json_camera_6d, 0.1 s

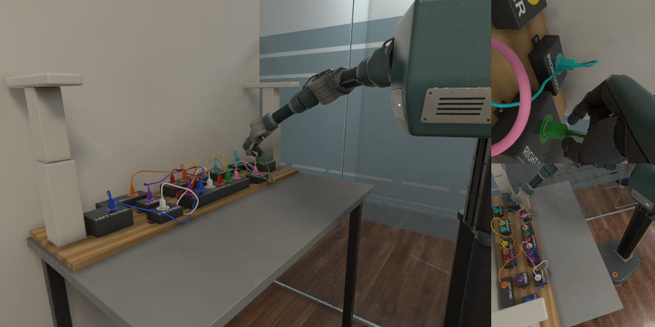R 56 -40 1427, 45 53 72, -79 -14 60, 6, tips 12 35 122, 15 67 126, 7 45 62, -11 43 56, -22 42 51. Base. Camera 402, -1 -97 -23
{"arm": {"position": [0.056, -0.040, 1.427], "rotation": [-0.420, 0.835, -0.355, -0.790, -0.144, 0.596], "gripper": 0.006, "thumb": [0.012, 0.035, 0.122], "index": [0.015, 0.067, 0.126], "middle": [0.007, 0.045, 0.062], "ring": [-0.011, 0.043, 0.056], "little": [-0.022, 0.042, 0.051]}, "base": [0.000, 0.000, 0.000]}

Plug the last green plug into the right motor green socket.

{"arm": {"position": [0.043, -0.072, 1.399], "rotation": [-0.422, 0.833, -0.359, -0.790, -0.144, 0.595], "gripper": 0.019, "thumb": [0.014, 0.023, 0.124], "index": [0.015, 0.073, 0.125], "middle": [0.006, 0.043, 0.068], "ring": [-0.010, 0.041, 0.060], "little": [-0.021, 0.040, 0.055]}, "base": [0.000, 0.000, 0.000]}
